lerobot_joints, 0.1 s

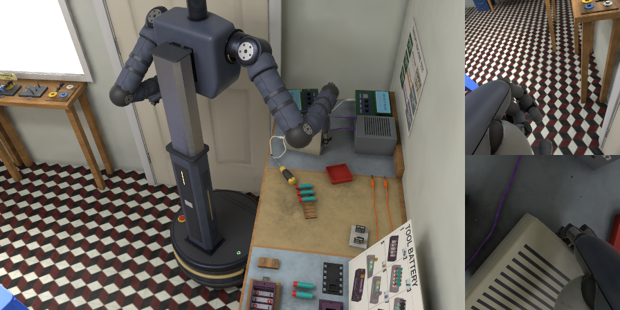R joints -32 49 15 117 59 -89 82, 267 -364 105, -25 69 -68, 21 -64 -73, 96, tips 15 -36 106, 20 132 106, 3 132 107, -13 130 105, -31 125 82. L joints -56 4 4 134 -35 -94 149, 93 389 85, 28 32 -91, 74 -67 0, 11, tips 17 -28 106, 18 -66 108, 7 -43 74, -10 -40 66, -21 -39 60. Torso joints 839. Base. Camera -1009 -1029 1311, 55 48 -68, 60 -79 -7
{"right_j1.pos": -32.1, "right_j2.pos": 48.5, "right_j3.pos": 15.0, "right_j4.pos": 117.2, "right_j5.pos": 58.6, "right_j6.pos": -89.0, "right_j7.pos": 81.7, "right_grip.pos": 100, "right_thumb_x.pos": 14.8, "right_thumb_y.pos": -36.1, "right_thumb_z.pos": 106.4, "right_index_x.pos": 20.4, "right_index_y.pos": 131.9, "right_index_z.pos": 105.7, "right_middle_x.pos": 3.3, "right_middle_y.pos": 132.4, "right_middle_z.pos": 107.4, "right_ring_x.pos": -12.6, "right_ring_y.pos": 129.6, "right_ring_z.pos": 105.5, "right_little_x.pos": -30.9, "right_little_y.pos": 125.2, "right_little_z.pos": 82.4, "left_j1.pos": -56.1, "left_j2.pos": 4.0, "left_j3.pos": 4.0, "left_j4.pos": 133.9, "left_j5.pos": -35.1, "left_j6.pos": -93.9, "left_j7.pos": 149.5, "left_grip.pos": 12, "left_thumb_x.pos": 17.1, "left_thumb_y.pos": -28.2, "left_thumb_z.pos": 106.3, "left_index_x.pos": 17.7, "left_index_y.pos": -65.9, "left_index_z.pos": 107.6, "left_middle_x.pos": 6.6, "left_middle_y.pos": -43.5, "left_middle_z.pos": 74.0, "left_ring_x.pos": -9.8, "left_ring_y.pos": -39.9, "left_ring_z.pos": 65.9, "left_little_x.pos": -21.1, "left_little_y.pos": -39.1, "left_little_z.pos": 59.6, "t1.pos": 838.5, "forward.pos": 0.0, "left.pos": 0.0, "turn_left.pos": 0.0}

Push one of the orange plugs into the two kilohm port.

{"right_j1.pos": -30.3, "right_j2.pos": 46.7, "right_j3.pos": 11.1, "right_j4.pos": 120.2, "right_j5.pos": 58.5, "right_j6.pos": -89.7, "right_j7.pos": 84.6, "right_grip.pos": 100, "right_thumb_x.pos": 14.9, "right_thumb_y.pos": -36.2, "right_thumb_z.pos": 106.3, "right_index_x.pos": 23.4, "right_index_y.pos": 116.5, "right_index_z.pos": 114.8, "right_middle_x.pos": 6.3, "right_middle_y.pos": 114.1, "right_middle_z.pos": 114.6, "right_ring_x.pos": -11.6, "right_ring_y.pos": 122.3, "right_ring_z.pos": 109.8, "right_little_x.pos": -30.8, "right_little_y.pos": 125.4, "right_little_z.pos": 83.7, "left_j1.pos": -56.0, "left_j2.pos": 4.3, "left_j3.pos": 4.6, "left_j4.pos": 133.6, "left_j5.pos": -34.3, "left_j6.pos": -93.5, "left_j7.pos": 149.4, "left_grip.pos": 12, "left_thumb_x.pos": 17.0, "left_thumb_y.pos": -28.0, "left_thumb_z.pos": 106.3, "left_index_x.pos": 17.4, "left_index_y.pos": -66.2, "left_index_z.pos": 107.4, "left_middle_x.pos": 6.6, "left_middle_y.pos": -43.5, "left_middle_z.pos": 74.1, "left_ring_x.pos": -9.9, "left_ring_y.pos": -40.0, "left_ring_z.pos": 65.8, "left_little_x.pos": -20.8, "left_little_y.pos": -38.8, "left_little_z.pos": 59.3, "t1.pos": 838.7, "forward.pos": 0.0, "left.pos": 0.0, "turn_left.pos": 0.0}
